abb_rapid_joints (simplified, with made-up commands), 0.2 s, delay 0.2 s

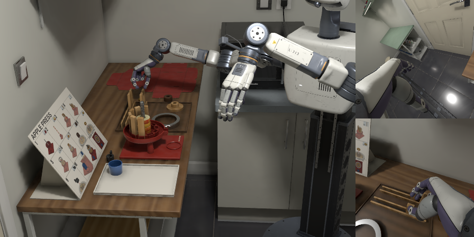R joints -45 50 84 64 79 -67 -2, 160 -842 142, 39 21 -90, 48 -88 0, 23, tips 15 28 124, 24 66 126, 6 66 125, -10 40 66, -21 39 59. L joints 102 1 -69 68 59 -98 61, 621 -71 417, 0 0 -100, -100 0 0, 96, tips 15 12 123, 21 -106 124, 4 -106 125, -13 -107 122, -28 -104 102. Torso joints 720. Base. Camera 1753 583 1059, -71 -54 -46, -59 81 -4
T_ROB_R: MoveAbsJ [-45.0,49.6,84.1,63.8,79.0,-67.4,-1.6], v10, fine, tool0;
T_ROB_R: g_MoveTo 22.6;
T_ROB_R: Set_thumb [14.6,28.1,124.0];
T_ROB_R: Set_index [24.0,65.8,125.6];
T_ROB_R: Set_middle [5.9,65.6,125.2];
T_ROB_R: Set_ring [-9.7,40.3,65.9];
T_ROB_R: Set_little [-21.0,38.6,59.2];
T_ROB_L: MoveAbsJ [102.4,1.0,-69.1,68.4,59.4,-98.1,60.6], v10, fine, tool0;
T_ROB_L: g_MoveTo 96.0;
T_ROB_L: Set_thumb [15.1,12.0,123.1];
T_ROB_L: Set_index [21.1,-105.7,124.2];
T_ROB_L: Set_middle [4.0,-106.2,125.3];
T_ROB_L: Set_ring [-12.5,-106.9,121.5];
T_ROB_L: Set_little [-28.1,-104.4,102.2];
Set_torso [720.2];
Set_base [0.0,0.0,0.0];

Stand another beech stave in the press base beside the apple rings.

T_ROB_R: MoveAbsJ [-44.6,50.9,83.7,62.3,79.0,-67.3,-1.9], v30, fine, tool0;
T_ROB_R: g_MoveTo 22.9;
T_ROB_R: Set_thumb [14.7,27.8,124.1];
T_ROB_R: Set_index [24.0,65.3,125.6];
T_ROB_R: Set_ring [-9.8,40.2,66.0];
T_ROB_R: Set_little [-20.7,38.7,59.2];
T_ROB_L: MoveAbsJ [102.4,1.0,-69.1,68.3,59.4,-98.1,60.5], v10, fine, tool0;
Set_base [0.1,0.0,0.0];
